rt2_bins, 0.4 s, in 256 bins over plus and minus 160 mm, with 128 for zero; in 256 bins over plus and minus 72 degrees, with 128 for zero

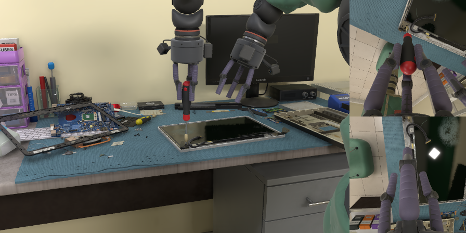R 701 50 150, 1 42 -91, 86 47 23, 51. L 701 171 157, 7 0 -100, 83 -55 6, 25. Camera -185 429 364, 93 -24 -28, -25 -97 -2

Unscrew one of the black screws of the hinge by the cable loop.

0 128 128 128 128 128 128 127 129 130 128 122 130 213 254
